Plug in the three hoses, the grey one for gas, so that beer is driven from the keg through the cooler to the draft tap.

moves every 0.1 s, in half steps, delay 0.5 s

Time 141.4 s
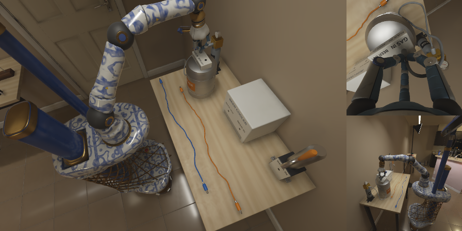C560 R518656434510599511564485575005t500492645i511508646m492506646e440596390

Rt500508496i490495495m509497496
Rt500509496i489494494m510496495
hold
R500498500t500503498i494497496m504499497
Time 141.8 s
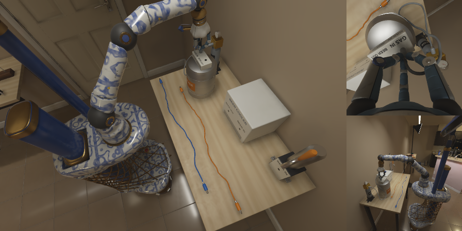C560 R519655435509599510565486575005t500489647i511506647m492503646e441598390

R499496499t500492499i504503498m493506499
R492480491t500485499i511507499m486510500
R483458481499500499500t500484500i513508500m485510501
R468438461495500486500t500490501i510506501
R457430442489500472500m495503501e399426467
R456440414488498465500i501501500e385420442
R466462389488494465500e395422411
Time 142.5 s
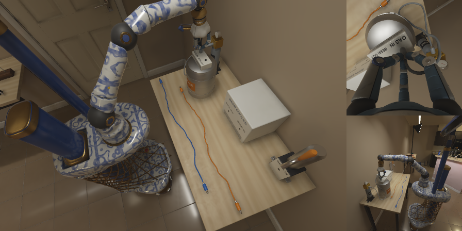C560 R519654435509599510564486575010t500486646i512507646m490505645e441597389

R478480373492488467500e415428380
R484492367496484469500
R488502366503484473500
R494514366507484475500
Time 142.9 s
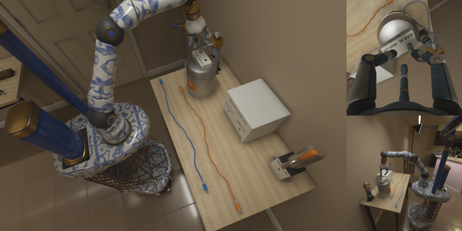C560 R511640422526596505561479576037t500473647i523513647m477513647e423582381

R501524371509486474500
R506528377506490473500
R510536382499496474500
R517544383490500477500
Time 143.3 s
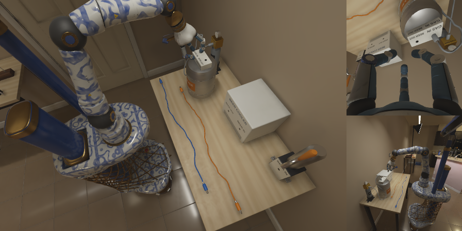C560 R508637394547588508547468582037t500473647i523513646m477513647e410569347

R524554388478502482500
R528558393468504488500
R532564394461504495500
R536568396456502499500
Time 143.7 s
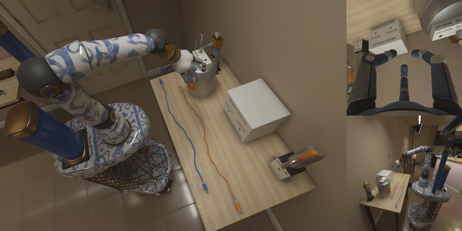C560 R510643368562577516532456584037t500473647i523513646m477513647e406572314

R538570397451498505500
R539568399451498511500
R542564396452496515500
R543568395453496520500
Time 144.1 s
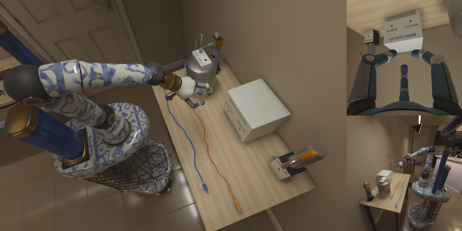C560 R514654347569572504529467590037t500473647i523513646m477513647e404570323

R542570393456494526500
R543568398459494529500
R542568396460494530500
R542570396460492533500
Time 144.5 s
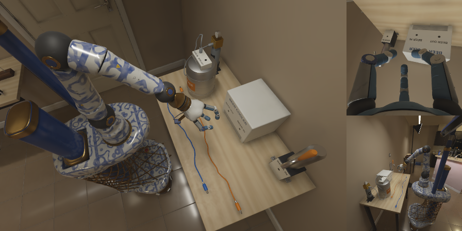C560 R522670322564573479527505596037t500473647i523513646m477513647e421571349

R542570399462492536500
R542572399462492536500
R540576400462492536500
R538578407465492536500
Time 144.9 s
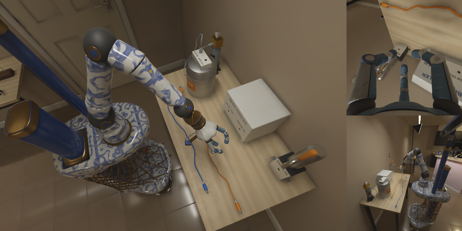C560 R529683302553576461519534592037t500473647i523513646m477513647e445581352

R534580414470492532500
R530580425476492527500
R522570449483494517500
R513554470
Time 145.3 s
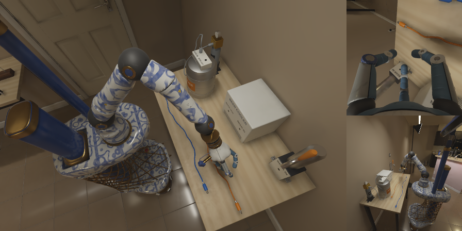C560 R537698280536574443501561580037t500473647i523513646m477513647e466597343

R507530486496498501500
hold
hold
hold
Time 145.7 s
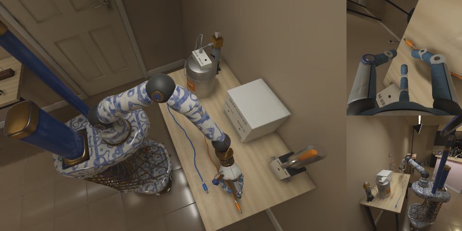C560 R544716261522568430480573565037t500473647i523513646m477513647e479617335

R501510489500502500500
R501522477
R502532469500502500500
R502536466500502497500
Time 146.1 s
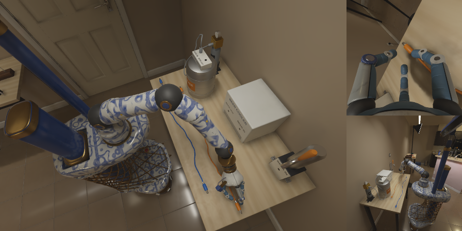C560 R545720260523567429479574564037t500473647i523513646m477513647e480621335

R503532476500502497500
R501526486
R500514494
hold
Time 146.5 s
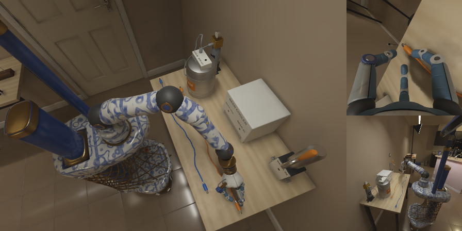C560 R545723256522567429480574564037t500473647i523513646m477513647e482625332

hold
R501504499t500506500i496499501m505498500
R501506499
R501508499t500506500
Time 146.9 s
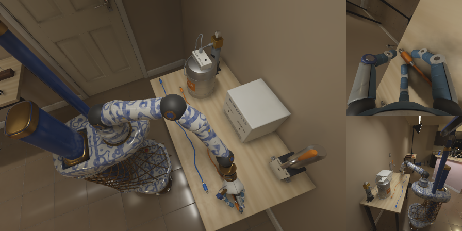C560 R545729252521567429481574564036t500473647i523512646m477513647e483630330

R500510500t500506499i495499500m505498500
R500510500t500506499i495500500
R500512500t500506500i495501501m504499501
Ri496501501m504500501
Rt500501499i498503500m502502500
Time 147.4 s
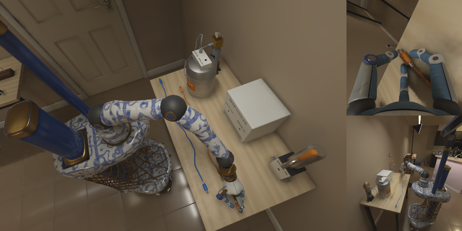C560 R545730252522567429481574564027t500478647i520509646m481510646e484631329

Rt500504497i494501498m506500497
R500506497t500508496i490499496m510498495
R500494497t500509496i490499496m511498495
R500478500
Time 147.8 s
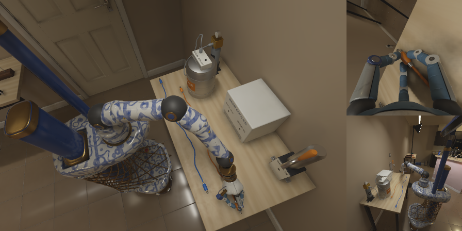C560 R545730252522567429481575564017t500484647i516505646m484505647e484632330

R500458500t500505497i490497495m510497495
R504446496500498500500t500503498m510496495
R524446473507484499500i489496494
R549454446514470498500
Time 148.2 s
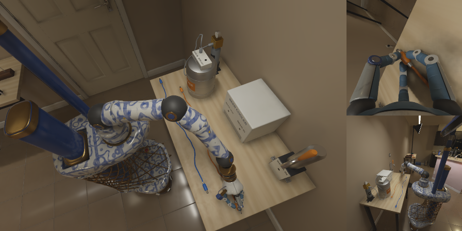C560 R545730252522567429481575564015t500485646i515505645m485505646e484632330

R564470425509456495500t500503499m511497495
R572488418501446489500
R571500424490446485500
R562506434481448485500
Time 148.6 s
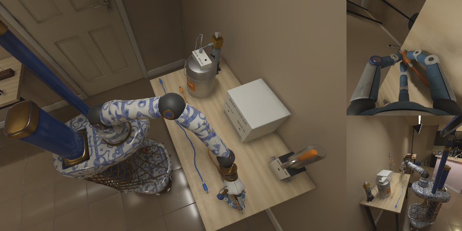C560 R548721250525568431478573565013t500488644i515506646m486506646e481624326

R552512483482444489500e536580543
R543508534485442495500
R523500568489442496500t500502499
R507500587494442500500
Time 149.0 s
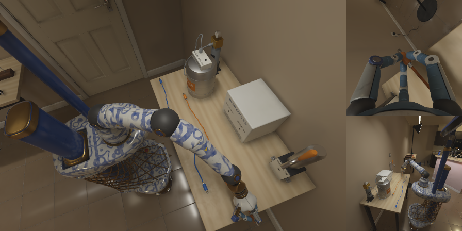C560 R561717236546569444463573558013t500487645i515506645m486506646e477629307

R511494594500440500500i489497495m512498495
R518492596501440501500
R518490596503440503500
R518486599503440503500
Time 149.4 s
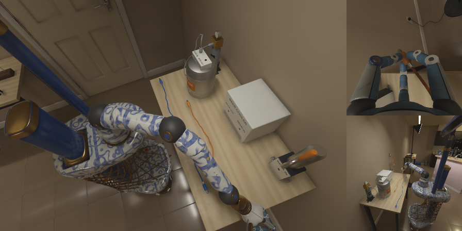C560 R571719236570560461449580531013t500487645i515506645m486506646e482639315

R519486598501444501500
R523490592500450500500
R528500571500464500500
R533510543499480499500m512497494
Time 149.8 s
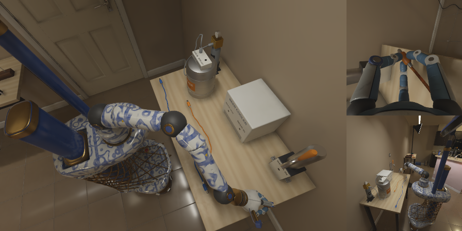C560 R575717260580561497439580503013t500487645i515505645m486506646e482637317

R523508520
hold
Ri488497494
hold
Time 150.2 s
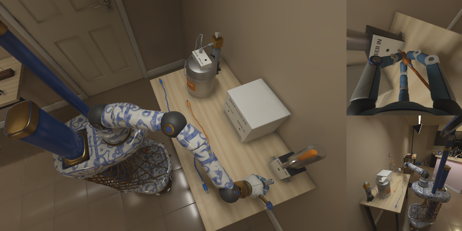C560 R580716279575561524442579482013t500487645i515505645m486506646e483640317

hold
R504502504501498501500
R511504509
R514504509499498501500
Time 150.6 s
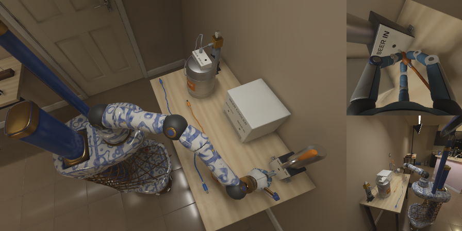C560 R583717282575561526443579479013t500487645i515505645m486506645e483643316

R514500509499498501500m512498494
R512500508
R510502505t500501500
R511500504
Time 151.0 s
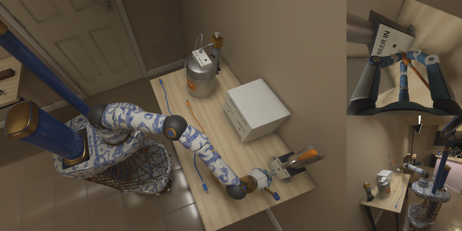C560 R584717283574561527442579479013t500487645i515506645m486506645e483644316

R511498504
R508498503i488498494
R508500503
R508500503
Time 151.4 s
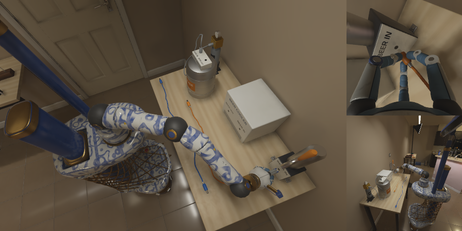C560 R587718284573562528442578478013t500487645i515506645m486506645e483647316

R507500502
hold
R504500502m512498495
hold
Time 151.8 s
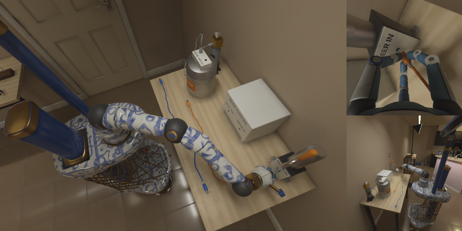C560 R589718285573562528442579478013t500487645i515506645m486506645e483649315

hold
Rt500502499i485495492m515496492
Rt500507497i479492488m520492488
R504500502i478492487m521492487
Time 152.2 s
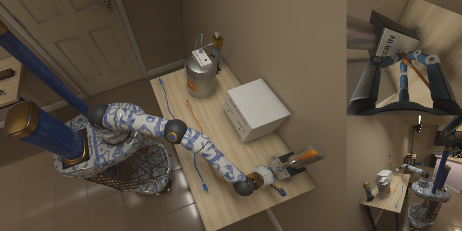C560 R590718285574562528442579478013t500487645i515506645m486507645e483650315

R507500505t500507497m521492488
R510500505
R511502506
R511502506
R512502508t500505498m520492489
hold
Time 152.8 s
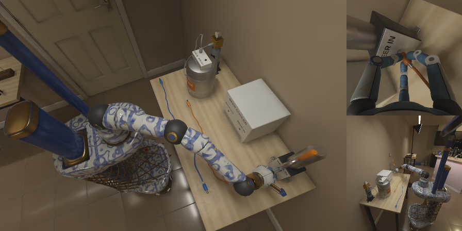C560 R590717286574562528442579478012t500489644i514506645m487507645e483650315

hold
Rm521492488
Rt500504499i483493491m516494492
R501502501502500493500t500501500i494498498m506498498
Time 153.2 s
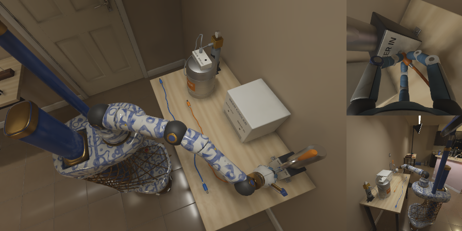C560 R591717286574562528442579478011t500489644i514506645m487507645e483652314

R499504499505500485500t500499500i501500500m499500500
R493506495509500476500t500499500i501501500m499501500
R488510495511500467500t500498500i501501500m499501500
R481514493514502461500t500498500i501501500m499502500
R476514491515502460500t500498499
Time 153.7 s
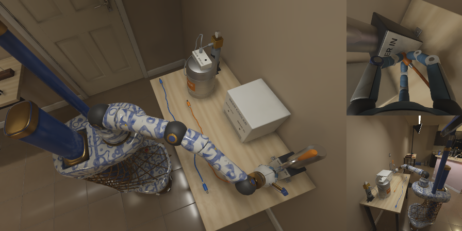C560 R591717286575560528444580479012t500489645i515506645m486507645e483651314

R478514490514500458500
R482512492512500463500i499500500m501500500
R489508494507500475500t500501499
R496502498504500489500t500499500m500499500
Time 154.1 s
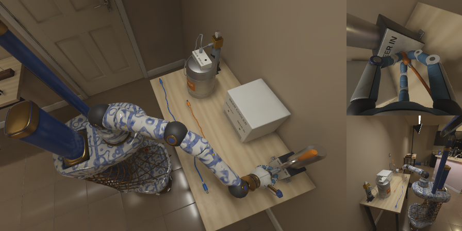C560 R590718286584544531459590484017t500486645i517507646m484508646e482651311

Rt500496501i501502500m499500500
Rt500495502i501502501m498501501
Rt500498502i499501501m501500501
Rt500501502i497499501m503499501
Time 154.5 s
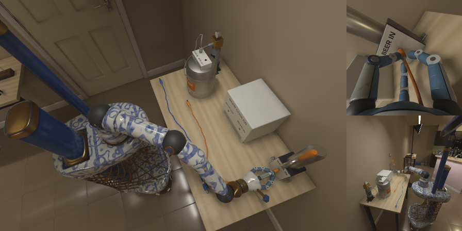C560 R586721284593517533485599493018t500485644i517508646m484509646e480660305

Rt500503501i496498500m504498500
Rt500504500i496498500m504498500
Rt500505500i495498500m504497500
Rt500505500i496498500m504498500
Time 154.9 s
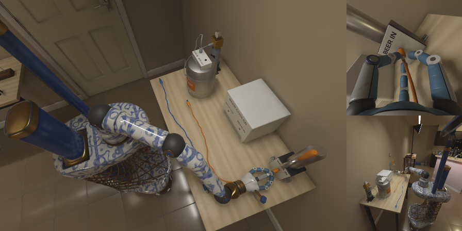C560 R586720284593514534487599494022t500481645i517509646m483509646e479661305

Rt500505500i496498500m504497500
Rt500501500i495497500m503499500
Rt500499500m500500499
Ri495497500m500500499
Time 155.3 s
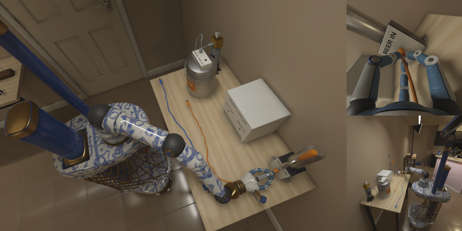C560 R586720284593514534487599494013t500485646i512507647m488507647e479661305

Rt500504498i497498498m505497498
Rt500509496i493496495m510494495
Rt500510496i491495493m512493494
hold
